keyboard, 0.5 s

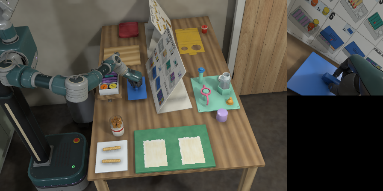R -135 1156 1237, 0 100 1, 100 0 6, 2, tips 15 34 124, 16 58 125, 7 44 69, -10 40 61, -21 40 55. Base. Camera 1995, -6 71 71, 100 8 0

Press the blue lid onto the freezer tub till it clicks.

> a47 r71 w14 x1 middle 0 0 -4 ring 0 1 -2 little -1 0 -3
